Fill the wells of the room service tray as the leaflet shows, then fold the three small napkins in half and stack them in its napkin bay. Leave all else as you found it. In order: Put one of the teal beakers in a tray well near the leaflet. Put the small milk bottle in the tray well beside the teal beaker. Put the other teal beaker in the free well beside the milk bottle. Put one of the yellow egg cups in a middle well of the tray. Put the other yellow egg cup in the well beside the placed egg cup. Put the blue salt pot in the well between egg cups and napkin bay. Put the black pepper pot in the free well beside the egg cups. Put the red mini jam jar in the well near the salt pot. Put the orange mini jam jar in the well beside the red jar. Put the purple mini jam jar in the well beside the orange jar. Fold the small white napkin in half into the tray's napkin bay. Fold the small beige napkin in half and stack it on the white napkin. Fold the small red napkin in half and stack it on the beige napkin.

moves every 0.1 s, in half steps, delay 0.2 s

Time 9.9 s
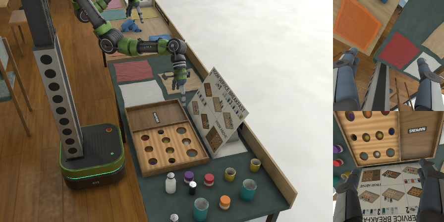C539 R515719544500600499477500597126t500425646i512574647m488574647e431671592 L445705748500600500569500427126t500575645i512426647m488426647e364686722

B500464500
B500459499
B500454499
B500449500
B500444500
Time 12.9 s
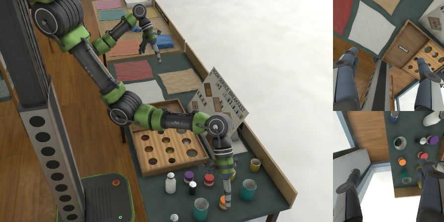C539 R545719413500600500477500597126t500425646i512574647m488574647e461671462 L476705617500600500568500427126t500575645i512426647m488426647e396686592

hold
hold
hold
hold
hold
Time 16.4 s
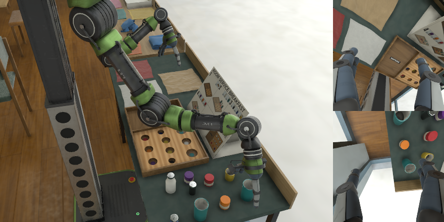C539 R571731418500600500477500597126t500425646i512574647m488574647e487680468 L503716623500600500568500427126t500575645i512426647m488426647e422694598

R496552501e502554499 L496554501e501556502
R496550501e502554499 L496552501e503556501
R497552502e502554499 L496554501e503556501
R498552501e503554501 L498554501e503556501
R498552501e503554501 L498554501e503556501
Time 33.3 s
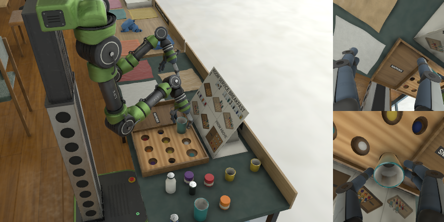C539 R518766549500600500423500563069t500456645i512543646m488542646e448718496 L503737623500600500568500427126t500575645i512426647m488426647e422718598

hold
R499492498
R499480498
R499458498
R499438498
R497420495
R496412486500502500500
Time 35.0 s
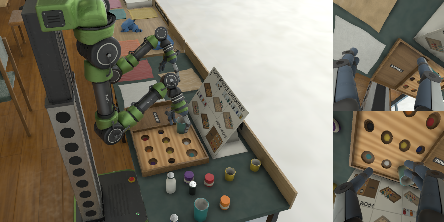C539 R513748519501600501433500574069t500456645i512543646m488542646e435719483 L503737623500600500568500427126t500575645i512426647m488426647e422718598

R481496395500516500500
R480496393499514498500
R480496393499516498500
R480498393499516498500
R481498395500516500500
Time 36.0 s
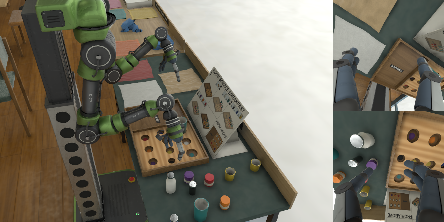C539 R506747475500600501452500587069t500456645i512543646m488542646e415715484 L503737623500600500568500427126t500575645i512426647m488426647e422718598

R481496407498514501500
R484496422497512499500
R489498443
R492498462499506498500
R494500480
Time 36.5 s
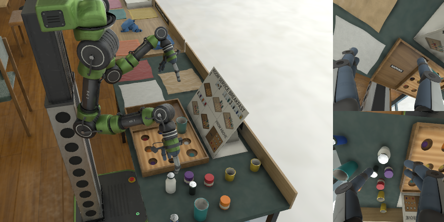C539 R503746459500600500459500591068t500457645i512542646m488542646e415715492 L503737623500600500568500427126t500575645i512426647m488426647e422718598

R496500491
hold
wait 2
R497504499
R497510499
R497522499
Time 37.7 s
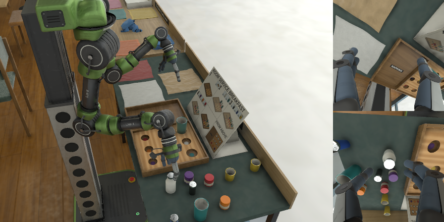C539 R503753457500600500460500592068t500457645i512542646m488542646e413715493 L503737623500600500568500427126t500575645i512426647m488426647e422718598

R497548499
R497528499
hold
hold
hold
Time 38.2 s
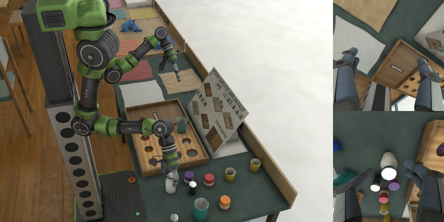C539 R503762457500600500460500592068t500457645i512542646m488542646e412714494 L503737623500600500568500427126t500575645i512426647m488426647e422718598

hold
R499500498500502500500
R499504498500506500500
R498508501500514500500
R498512501502522499500
R498518501502530499500
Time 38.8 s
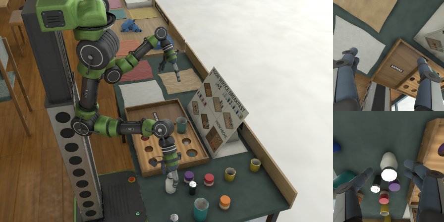C539 R503763457500600500463500593068t500457645i512542646m488542646e412714493 L503737623500600500568500427126t500575645i512426647m488426647e422718598

R498526501502534499500
R498532501500530500500
R500534500500522500500
R499530498
R497522499500506500500
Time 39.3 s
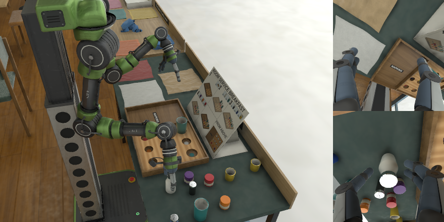C539 R503768458500600500482500598068t500457645i512542646m488542646e415715492 L503737623500600500568500427126t500575645i512426647m488426647e422718598

R497512499
R497504499500502500500
hold
hold
hold
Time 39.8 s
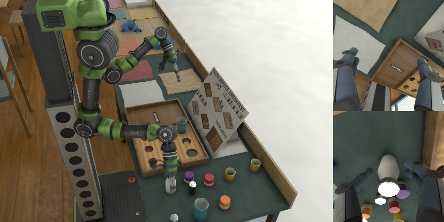C539 R503771457500600500485500599068t500457645i512542646m488542646e415715492 L503737623500600500568500427126t500575645i512426647m488426647e422718598

Rt500505500i500495500m500495500
hold
Rt500505500i500495500m500495500
Rt500505500i500495500m500495500
Rt500505500i500495500m500495500
Rt500505500i500495500m500495500
Rt500505500i500495500m500495500
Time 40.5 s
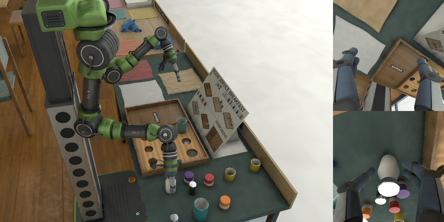C539 R503771457500600500485500599056t500463645i512536646m488536646e415715492 L503737623500600500568500427126t500575645i512426647m488426647e422718598

Rt500505500i500495500m500495500
Rt500505500i500495500m500495500
Rt500505500i500495500m500496500
Rt500499500i500495500m500495500
Rt500501500i500499500m500500501
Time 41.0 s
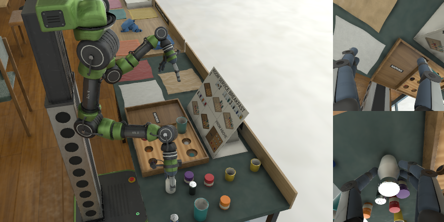C539 R503771457500600500485500599042t500470645i512529646m488529646e415715492 L503737623500600500568500427126t500575645i512426647m488426647e422718598

Rt500506498i500497499m500497499
Rt500512497i500494498m500494498
Rt500515496i500491497m500490497
Rt500513497i500491498
Ri500490498m500490498
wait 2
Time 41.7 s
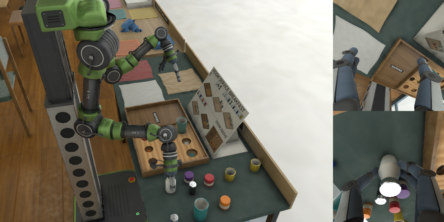C539 R503771457500600500485500599038t500473645i512527646m488528646e415715492 L503737623500600500568500427126t500575645i512426647m488426647e422718598

hold
R498492501
R498482501
R498462501
R498442501
R502422506500498500500
R504414517500494500500
R512426540500486500500
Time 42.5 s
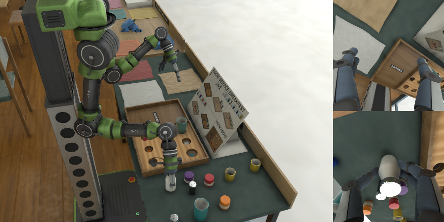C539 R503765458500600500485500599038t500473645i512527646m488528646e416715492 L503737623500600500568500427126t500575645i512426647m488426647e422718598

R518448563500476500500
R522470581500468500500
R524486590500464500500
R526494593500462500500
R527498595500462500500
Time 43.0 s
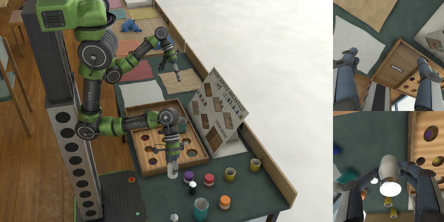C539 R506754468500600500472500596038t500473645i512527646m488528646e417716487 L503737623500600500568500427126t500575645i512426647m488426647e422718598

R527498595503462501500
R525498596503464501500
R525498596502464499500
R525498596502462499500
R527498595502462499500
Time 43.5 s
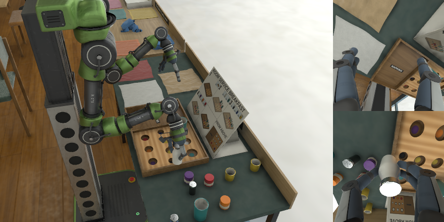C539 R512753487500600500448500585038t500473645i512527646m488528646e422717482 L503737623500600500568500427126t500575645i512426647m488426647e422718598

R527498595502462499500
R526498593500462500500
R527498595500462500500
R524498594503462501500
R525498596503464501500
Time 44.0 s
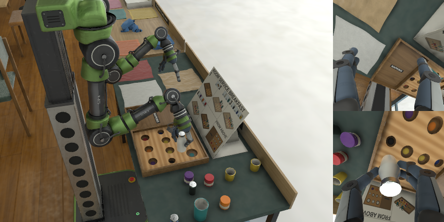C539 R517754506500600499427501569038t500473645i512527646m488528646e430718482 L503737623500600500568500427126t500575645i512426647m488426647e422718598

R526504593503464501500
R524514587502466499500
R516530564502474499500
R508540538
R502538513
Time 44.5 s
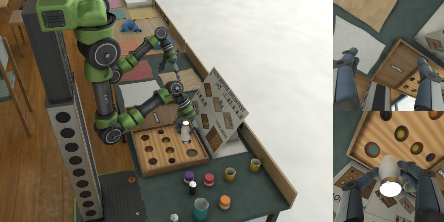C539 R523756526500600500412500547038t500473645i512527646m488528646e439719486 L503737623500600500568500427126t500575645i512426647m488426647e422718598

R499530503500498500500
hold
hold
hold
hold
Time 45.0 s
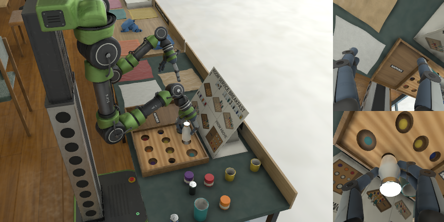C539 R524762528500600500410500544038t500473645i512527646m488528646e439719486 L503737623500600500568500427126t500575645i512426647m488426647e422718598

hold
R499502498
R499508498502500499500
R499512498
R499512498
R497512499
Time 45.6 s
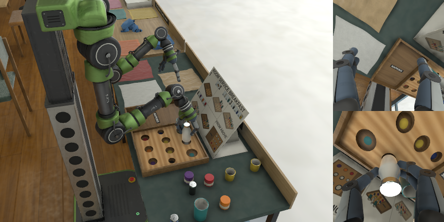C539 R524763528500600500410500544038t500473645i512527646m488528646e439719486 L503737623500600500568500427126t500575645i512426647m488426647e422718598

R497512499
R497512499
R500512500
R499512498
R499512498
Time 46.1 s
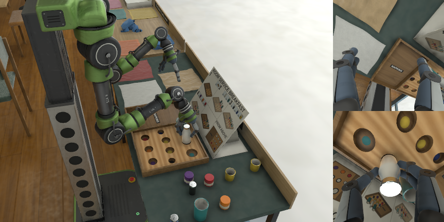C539 R524766528500600500410500544038t500473645i512527646m488528646e438719485 L503737623500600500568500427126t500575645i512426647m488426647e422718598

R497512499
R497512499
R497512499
R499512498
R499512498
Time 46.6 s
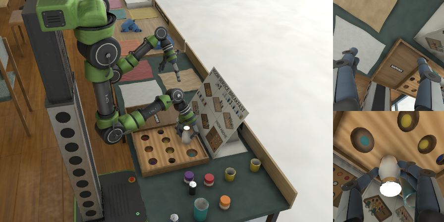C539 R524769528500600500410500544038t500473645i512527646m488528646e438719485 L503737623500600500568500427126t500575645i512426647m488426647e422718598

R499512498
R497496499
R497496499
hold
hold
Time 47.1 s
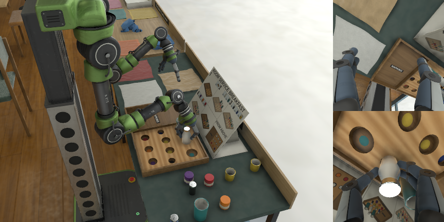C539 R524769528500600500410500544038t500473645i512527646m488528646e438719485 L503737623500600500568500427126t500575645i512426647m488426647e422718598

hold
hold
Rt500507499i500493499m500494499
Rt500501500i500499500m500499500
Rt500499500i500501500m500501500
Rt500498500i500503500m500503500
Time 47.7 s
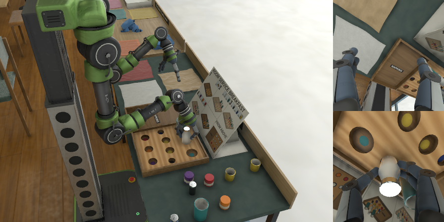C539 R524769528500600500410500544040t500471645i512528647m488529647e438719485 L503737623500600500568500427126t500575645i512426647m488426647e422718598

R499500498t500497500i500504500m500504500
Rt500494500i500507500m500506500
Rt500491500i500509500m500508500
Rt500492500
hold
hold
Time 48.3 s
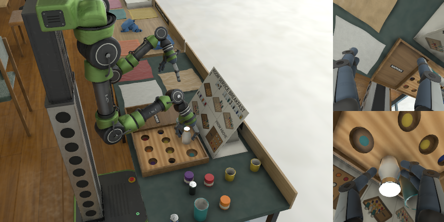C539 R524769528500600500410500544059t500461645i512537647m488538647e438719485 L503737623500600500568500427126t500575645i512426647m488426647e422718598

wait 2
R497494499
R497488499
R497474499
R500462500
R500440500
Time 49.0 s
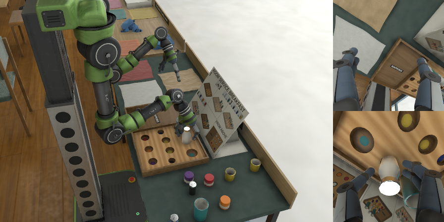C539 R524768528500600500410500545061t500460645i512538647m488538647e438719485 L503737623500600500568500427126t500575645i512426647m488426647e422718598

R499422498
R498404494500502500500
R501398483500504500500t500498500i500502500m500502500
R504420452500510500500
R506450419500518500500t500498500i500502500m500502500
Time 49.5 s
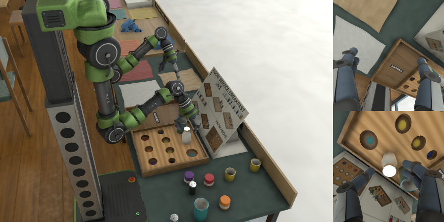C539 R524753528500600501411500545062t500460645i512539647m488539647e440719487 L503737623500600500568500427126t500575645i512426647m488426647e422718598

R506480393498524501500
R508494382498526501500t500498500i500502500m500502500
R509502379498526501500
R509504379500526500500t500498500i500502500m500502500
R509504379499526498500i500502500
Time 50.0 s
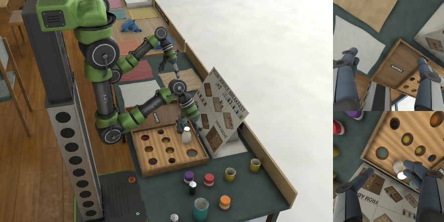C539 R526747508500600501418499558067t500457645i512541647m488541646e436719485 L503737623500600500568500427126t500575645i512426647m488426647e422718598

R508504377499526498500t500498500i500502500m500502500
R508504377497526499500i500502500
R508504377498526501500t500498500i500502500m500502500
R509504379498526501500m500502500
R509502379499526498500t500498500i500502500m500503500
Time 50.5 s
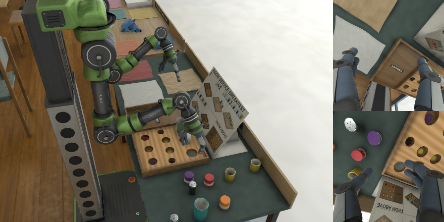C539 R528748484500600501430499572071t500455645i512543647m488543646e434719486 L503737623500600500568500427126t500575645i512426647m488426647e422718598

R509504379497526499500i500502500m500502500
R509502379497526499500t500498500i500502500m500502500
R509502379497526499500i500502500
R509502379499528498500t500498500i500502500m500502500
R508504377499528498500
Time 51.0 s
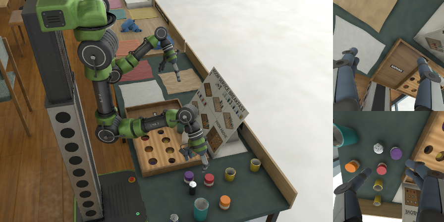C539 R530749459500600501444499583076t500453645i512546647m488546647e439719487 L503737623500600500568500427126t500575645i512426647m488426647e422718598

R508504377498526501500t500498500i500502500m500502500
R509504379498526501500i500502500m500502500
R507508383498526501500t500498500i500502500
R506530400497522499500
R503556421497518499500
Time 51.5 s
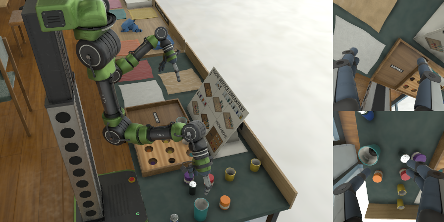C539 R532750435500600501461499592080t500451645i512548647m488548647e449718483 L503737623500600500568500427126t500575645i512426647m488426647e422718598

R501578454
R499582477
R498570494
R497554499
R497536502
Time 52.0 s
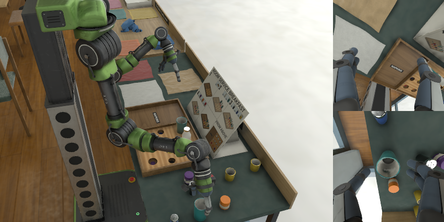C539 R533763425500600500468500595082t500450645i512549647m488548647e451718481 L503737623500600500568500427126t500575645i512426647m488426647e422718598

R498522501
R498510501
hold
hold
Rt500505500i500496500m500496500
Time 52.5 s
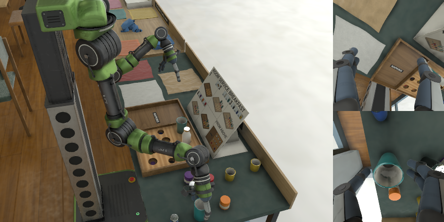C539 R533768425500600500468500595082t500450645i512549647m488548647e451718481 L503737623500600500568500427126t500575645i512426647m488426647e422718598

Ri500495500m500495500
Rt500505500m500495500
Rt500505500i500495500m500495500
Rt500505500i500495500m500495500
Rt500505500i500495500m500495500
Rt500505500i500495500m500495500
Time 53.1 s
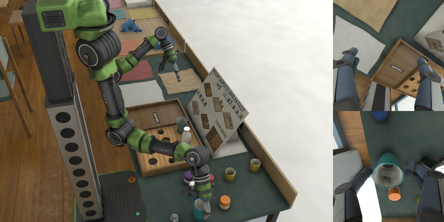C539 R533768425500600500468500595069t500456645i512543647m488542647e451718481 L503737623500600500568500427126t500575645i512426647m488426647e422718598

Rt500505500i500495500m500495500
Rt500505500i500495500m500495500
Rt500505500i500495500m500495500
Rt500501500i500495500m500495500
Rt500499500i500495500m500495500
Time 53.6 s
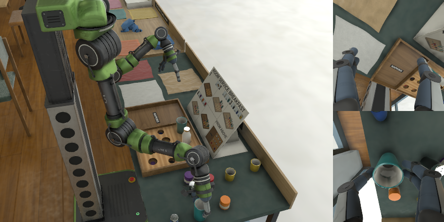C539 R533768425500600500468500595055t500463645i512536647m488535647e451718481 L503737623500600500568500427126t500575645i512426647m488426647e422718598

Ri500495500m500501500
Rt500501500i500499500m500499500
Rt500507499i500498499m500497499
Rt500511498i500495499m500493499
Rt500513498i500492499m500491499
Rt500511498i500492498
Rt500511498i500491498m500490498
